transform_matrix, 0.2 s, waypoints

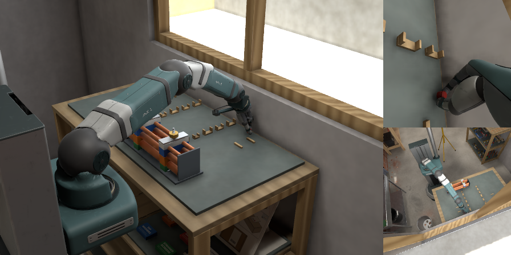R 800 250 27, 24 -25 -94, 72 69 0, 2, tips 15 35 124, 15 61 125, 6 44 72. Base. Camera -257 -861 853, 51 72 -47, 81 -58 -1
matrix: -0.646 0.725 0.239 0.800 0.680 0.689 -0.250 0.250 -0.346 0.001 -0.938 0.027; gripper: 0.002; thumb: 0.015 0.035 0.124; index: 0.015 0.061 0.125; middle: 0.006 0.044 0.072
base: 0.000 0.000 0.000

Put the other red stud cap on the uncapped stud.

matrix: -0.646 0.725 0.239 0.800 0.680 0.689 -0.249 0.250 -0.346 0.001 -0.938 0.031; gripper: 0.000; thumb: 0.016 0.043 0.122; index: 0.017 0.053 0.123; middle: 0.006 0.044 0.069
